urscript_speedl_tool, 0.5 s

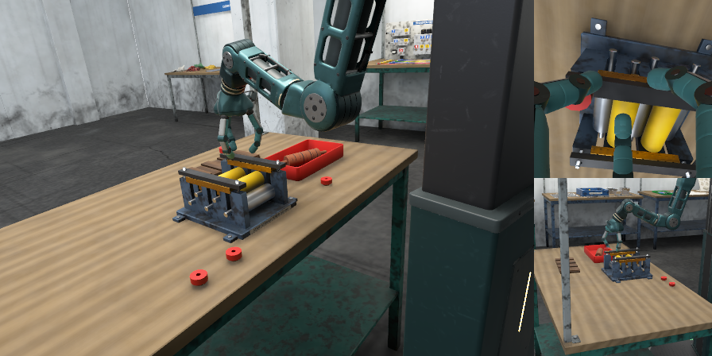R -99 275 943, 0 100 0, 50 0 -87, 50, tips 0 -31 152, 30 17 153, -29 17 152. Base. Camera 411, -3 36 93, 100 9 0

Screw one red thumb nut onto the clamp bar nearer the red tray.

speedl(in_tool([-0.083, -0.001, 0.000, 0.00, 0.00, 0.00]), a=5)
rq_move(170)
set_thumb([0.000, -0.009, 0.004])
set_index([0.000, 0.000, 0.000])
set_middle([0.000, 0.000, 0.000])
set_base([0.000, 0.000, 0.000])
